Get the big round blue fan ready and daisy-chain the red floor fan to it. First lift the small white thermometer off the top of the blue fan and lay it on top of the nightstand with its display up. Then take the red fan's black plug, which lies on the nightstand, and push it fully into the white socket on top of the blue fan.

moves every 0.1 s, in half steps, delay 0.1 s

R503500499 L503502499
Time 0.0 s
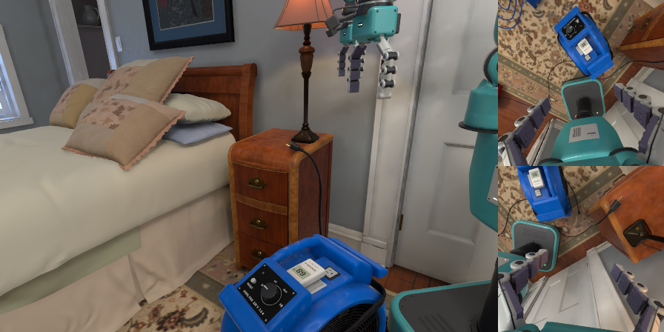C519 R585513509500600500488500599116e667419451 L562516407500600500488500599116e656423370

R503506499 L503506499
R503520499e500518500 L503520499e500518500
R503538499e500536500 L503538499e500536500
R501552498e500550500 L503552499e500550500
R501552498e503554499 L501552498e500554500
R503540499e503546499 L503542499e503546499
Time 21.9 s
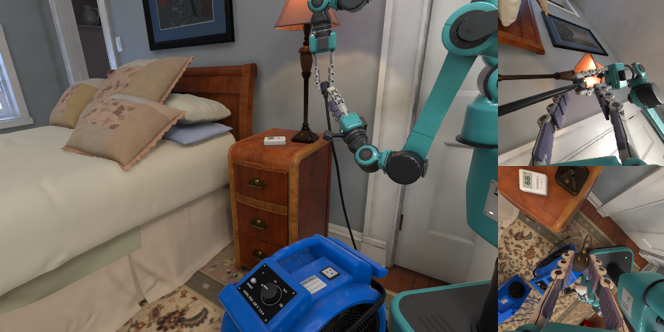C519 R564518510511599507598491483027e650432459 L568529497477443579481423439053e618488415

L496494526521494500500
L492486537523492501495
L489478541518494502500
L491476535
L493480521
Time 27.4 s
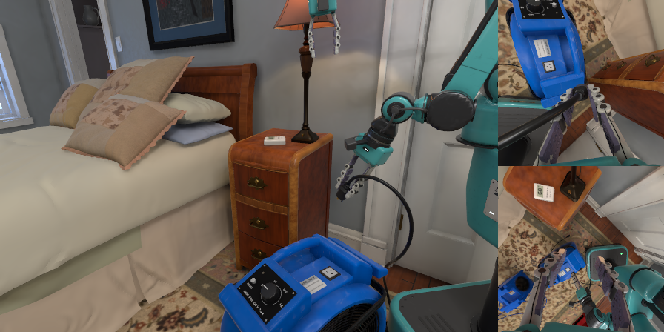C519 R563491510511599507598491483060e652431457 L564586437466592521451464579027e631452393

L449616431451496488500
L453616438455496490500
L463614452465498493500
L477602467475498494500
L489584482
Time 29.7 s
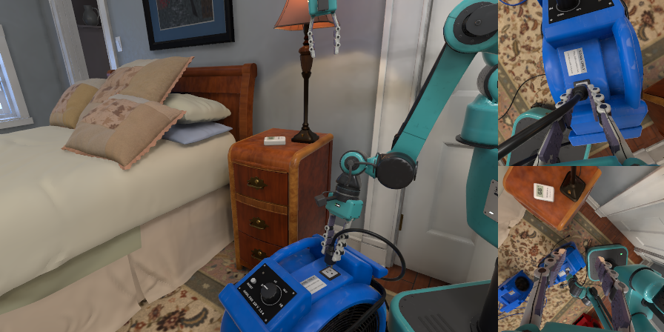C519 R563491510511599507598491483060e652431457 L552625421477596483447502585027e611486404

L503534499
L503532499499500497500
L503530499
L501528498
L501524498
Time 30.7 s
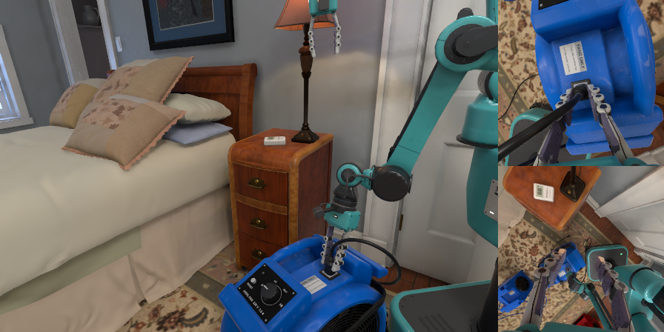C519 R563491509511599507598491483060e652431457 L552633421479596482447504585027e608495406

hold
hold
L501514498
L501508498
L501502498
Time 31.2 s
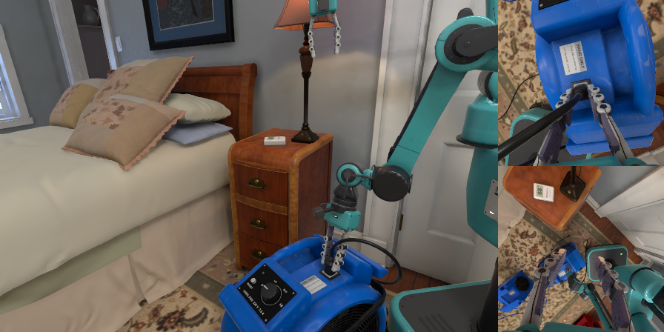C519 R563491509511599507598491483060e652431458 L552633421479596482447504585027e608495406

L501498498
L501496498
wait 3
L501500498
L501502498500500500519
hold
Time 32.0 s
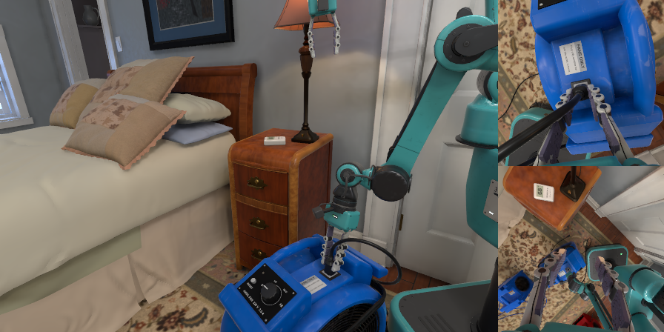C519 R563491510511599507598491483060e652431457 L552633421479596482447504585027e608495406

hold
hold
hold
hold
L502500501
L506488502
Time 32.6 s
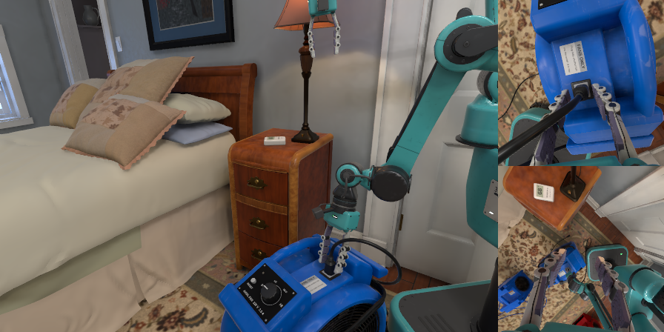C519 R563491510511599507598491483060e652431457 L552633421480596482447504585046e608495405

L509472505500500500504
L514444509
L518420514500500500508
L525402519
L531392521500500500505
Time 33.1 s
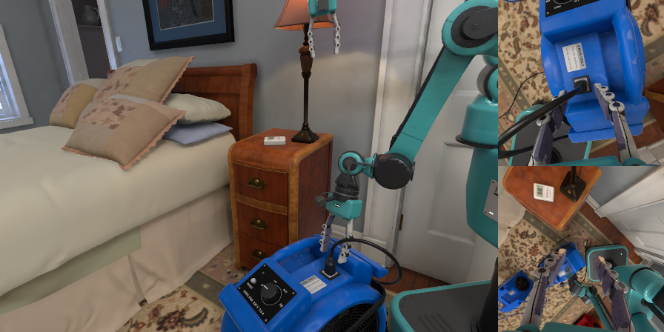C519 R563491510511599507598490483060e652431457 L554623423480596482447504585054e611488405

L534388519
L536392520
L529412516
L522436511
L513464506
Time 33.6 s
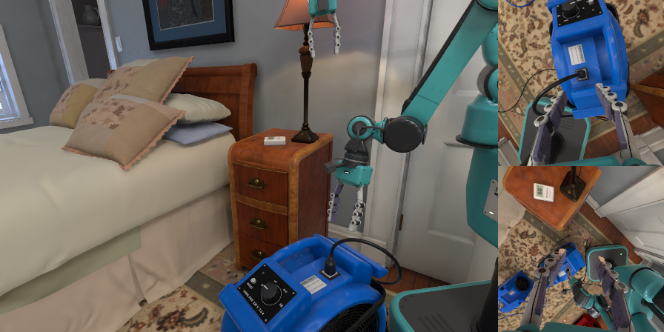C519 R563491509511599507598491483060e652431457 L561602427480596482447505585059e621468403

hold
hold
hold
hold
hold
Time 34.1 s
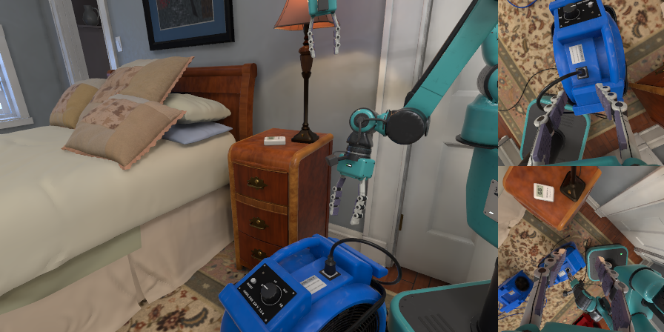C519 R563491510511599507598491483060e652431457 L562598428480596482447505585059e624465403

hold
hold
hold
hold
hold
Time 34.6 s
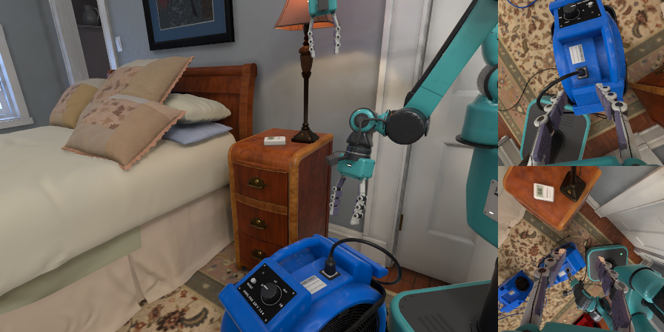C519 R563491510511599507598491483060e652431457 L562599428480596482447505585059e624465403

done
